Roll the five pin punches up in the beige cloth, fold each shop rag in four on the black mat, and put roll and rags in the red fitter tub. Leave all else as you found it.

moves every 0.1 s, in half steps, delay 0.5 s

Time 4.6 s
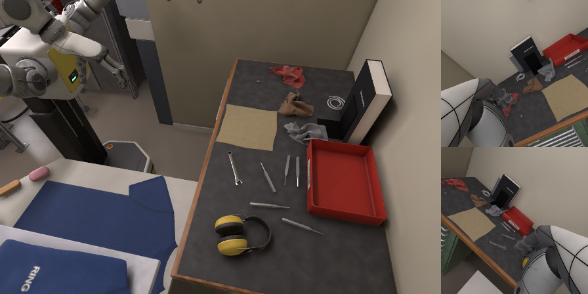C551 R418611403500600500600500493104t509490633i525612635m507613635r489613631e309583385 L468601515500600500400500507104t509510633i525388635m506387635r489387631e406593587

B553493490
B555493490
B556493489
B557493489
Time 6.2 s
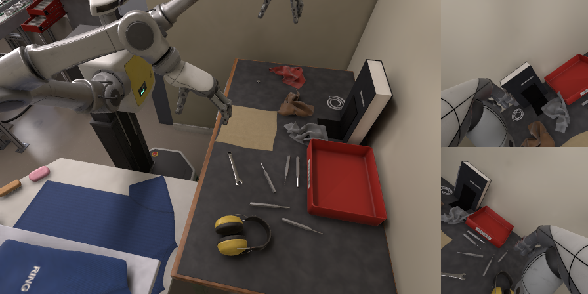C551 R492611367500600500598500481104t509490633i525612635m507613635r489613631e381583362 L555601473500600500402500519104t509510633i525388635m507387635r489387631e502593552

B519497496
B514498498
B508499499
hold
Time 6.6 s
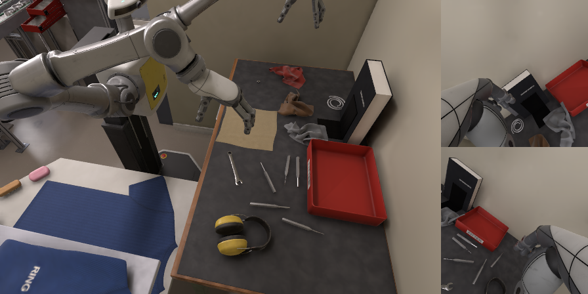C551 R504611361500600500598500479104t509490633i525612635m507613635r489613631e393583358 L569601465500600500402500521104t509510633i525388635m506387635r489387631e517593545

hold
hold
hold
hold
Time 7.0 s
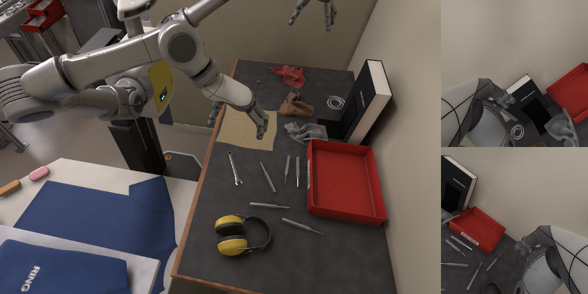C551 R509611357500600500598500478104t509490633i525612635m507613635r489613631e398583355 L575601462500600500402500522104t509510633i525388635m506387635r489387631e524593542

hold
hold
hold
R501506506500498500500t500501500i500499500m500499500r500499500
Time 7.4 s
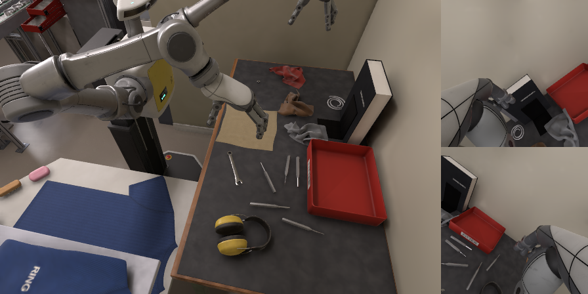C551 R508610358500600500598500478104t509490633i525612635m507613635r489613631e398583356 L575600462500600500402500522104t509510633i525388635m506387635r489387631e524593542

R507518510500496500500t501504501i500496501m500496500r500496500
R515530513500494500500t501507501i500493501m500492500r500492500
R520538515500492500500t502509500i500491500m500490500r500490500
R524548520500490500500t502511500i500489500m500489500r500489500 L499500503
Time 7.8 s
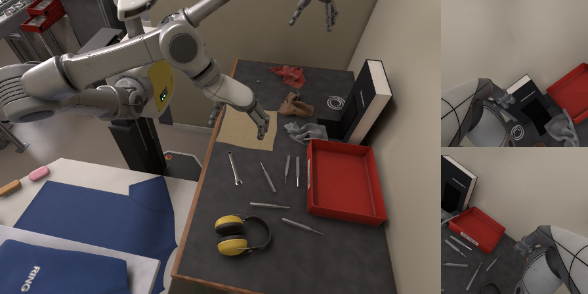C551 R509611358500600500598500478104t509490633i525612635m507613635r489613631e398583356 L575601462500600500402500522104t509510633i525388635m507387635r489387631e524593542

R528556522499490498500t502510500i500491499m500489500r500489500
R529562524499488498500t502510500i500491500m500489500r500489500
R528562522501488497500t502510500i500490500m500489500r500489500
R530562522501488497500t502511500i500489500m500489500r500489500
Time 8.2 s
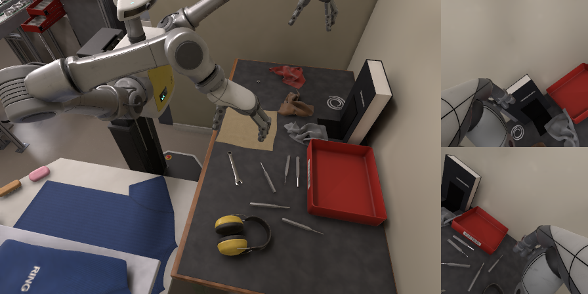C551 R512617360499600500599501483092t510497634i525605636m506605635r489605631e401584355 L575601462500600500402500522104t509510633i525388635m506387635r489387631e524593542

R531562523502488499500t502510500i500489500m500489500r500489500
R531562523502488499500t502510500i500489500m500489500r500489500
R531562523499486498500t501509500i500489500m500489500r500490500e543504498
R531562523499486498500t501509500i500495500m500495500r500495500e545512493
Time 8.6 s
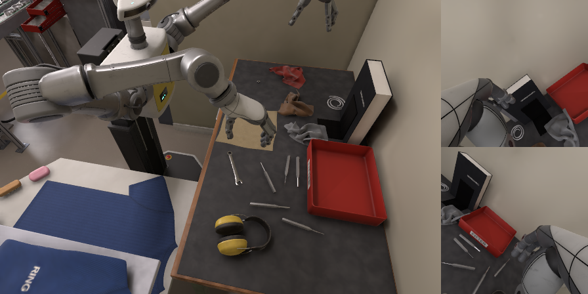C551 R519630364499600500600501491066t512510634i525592636m506592635r489592631e406584354 L575601462500600500402500522104t509510633i525388635m506387635r489387631e524593542

R530562522501488497500t500502500i500495500m500496500r500496500e548510494
R530562522501488497500t500503500e549514493
R531562523501488497500t500501500e552518494
R531562523501488497500t500507499i500496499m500497499e553524491
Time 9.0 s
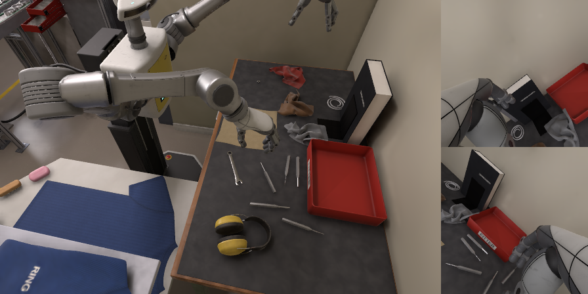C551 R526644368499600500600501501040t514522634i525578636m506578635r489578631e414583354 L575601462500600500402500522104t509510633i525388635m506387635r489387631e524593542

R531562523501488497500t500501500i500500499m500499500e554522493
R530562522501488497500i500501500e555526495
R530562522501488497500e556526498
R530562522499484498500t500499500m500501500e559522504
